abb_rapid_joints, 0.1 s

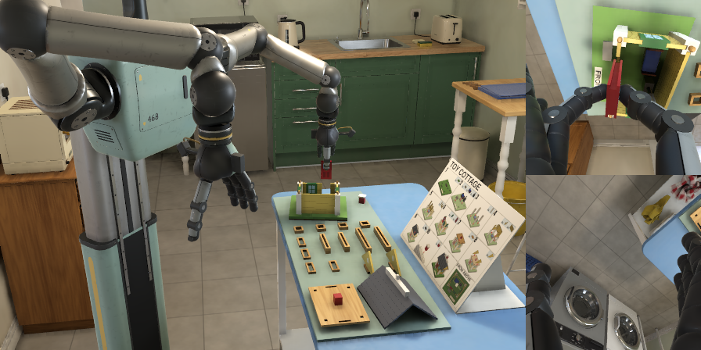R joints 138 40 -130 110 -73 31 62, 496 -252 1242, 0 0 -100, 0 100 0, 126, tips 0 -75 145, 23 74 147, 0 74 147, -23 74 147. L joints 82 110 -107 100 -67 -6 -160, 216 663 974, -5 8 -100, 50 -86 -9, 6, tips 0 13 144, 23 -87 141, 0 -10 146, -23 -79 145. Torso joints 886. Base. Camera 1115 -977 1722, -54 75 -39, 82 57 -3
T_ROB_R: MoveAbsJ [138.3,40.1,-129.8,110.5,-72.8,31.1,62.4], vmax, fine, tool0;
T_ROB_R: g_MoveTo 126.1;
T_ROB_R: Set_thumb [0.0,-75.3,145.1];
T_ROB_R: Set_index [23.0,73.6,146.7];
T_ROB_R: Set_middle [0.0,73.6,146.7];
T_ROB_R: Set_ring [-23.0,73.6,146.7];
T_ROB_L: MoveAbsJ [81.8,109.6,-107.0,100.1,-66.9,-6.5,-159.6], vmax, fine, tool0;
T_ROB_L: g_MoveTo 5.5;
T_ROB_L: Set_thumb [0.0,12.8,144.2];
T_ROB_L: Set_index [23.0,-87.3,141.1];
T_ROB_L: Set_middle [0.0,-10.5,145.6];
T_ROB_L: Set_ring [-23.0,-79.0,144.9];
Set_torso [885.7];
Set_base [0.0,0.0,0.0];

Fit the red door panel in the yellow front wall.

T_ROB_L: MoveAbsJ [81.1,109.0,-108.2,99.6,-64.9,-6.9,-161.0], vmax, fine, tool0;
T_ROB_L: g_MoveTo 0.0;
T_ROB_L: Set_thumb [0.0,1.8,139.7];
T_ROB_L: Set_index [23.0,-89.9,139.8];
T_ROB_L: Set_middle [0.0,6.0,137.9];
T_ROB_L: Set_ring [-23.0,-79.4,144.6];
Set_base [0.1,-0.1,0.0];
